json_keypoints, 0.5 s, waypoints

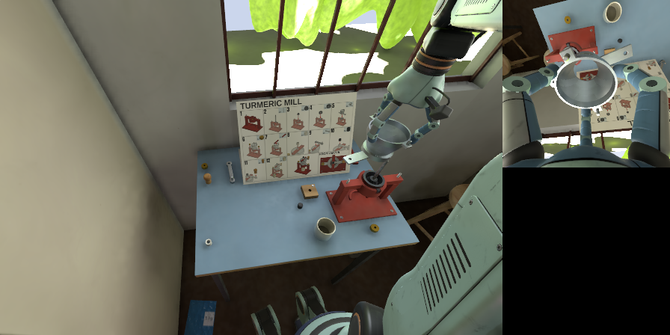R 307 -266 334, 0 1 -100, 79 61 0, 87, tips 0 -52 147, 45 26 146, -45 25 146. Base. Camera 49 183 676, 60 -22 -77, -35 -94 0
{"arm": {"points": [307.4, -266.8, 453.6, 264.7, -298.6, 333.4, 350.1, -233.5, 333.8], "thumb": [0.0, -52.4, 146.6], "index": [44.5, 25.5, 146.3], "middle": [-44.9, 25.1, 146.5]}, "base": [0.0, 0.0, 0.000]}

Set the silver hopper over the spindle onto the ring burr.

{"arm": {"points": [297.9, -319.7, 401.8, 255.8, -338.5, 281.7, 340.2, -300.7, 281.8], "thumb": [0.0, -31.7, 143.7], "index": [14.6, 10.2, 139.3], "middle": [-15.0, 10.9, 139.5]}, "base": [-0.2, 0.0, 0.000]}
